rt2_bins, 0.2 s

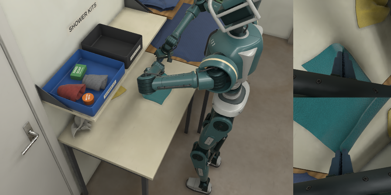R 480 -126 903, 37 6 -93, 55 79 27, 3. L 469 83 899, 40 -6 -92, 64 -70 32, 2. Base. Camera -87 1227 2255, 28 -59 -76, -91 -42 -1

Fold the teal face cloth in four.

0 130 128 128 128 127 128 246 130 128 128 128 127 128 247 128 128 128
